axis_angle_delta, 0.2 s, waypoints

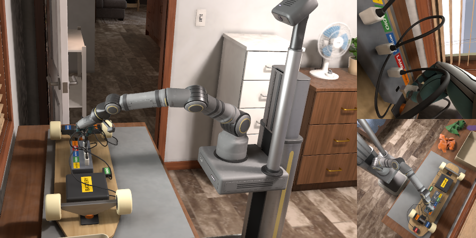R 680 -97 102, 0 -53 -85, 100 -1 0, 3, tips 13 28 104, 13 50 105, 5 38 53. Base. Camera 768 1495 842, -27 -88 -38, -96 26 8

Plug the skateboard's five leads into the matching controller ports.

position: -0.1 -0.2 -0.2; rotation: -0.39 -0.24 0.89 1.7; gripper: 0.0; thumb: 0.2 1.5 -0.5; index: 0.3 -1.6 -0.6; middle: 0.0 0.0 0.0
base: 0.0 0.0 0.0
